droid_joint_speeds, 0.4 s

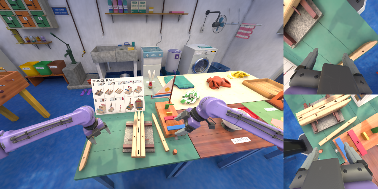R joints 97 81 86 127 -52 -80 -9, 428 -219 179, 14 43 -89, 96 -27 2, 85. L joints 98 68 73 121 -61 -88 -67, 428 228 93, -1 -14 -99, -58 81 -11, 82. Torso joints 730. Base. Head -2 39. Camera 135 -3 657, 77 -3 -63, -4 -100 0

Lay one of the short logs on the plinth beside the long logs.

[0.06, 0.45, -0.06, -0.13, 0.20, -0.01, -0.32, 0.10, -0.03, 0.23, -0.05, -0.07, -0.10, -0.15, -0.92, 0.57, 0.000, 0.000, 0.000, 0.000, 0.00, 0.00]
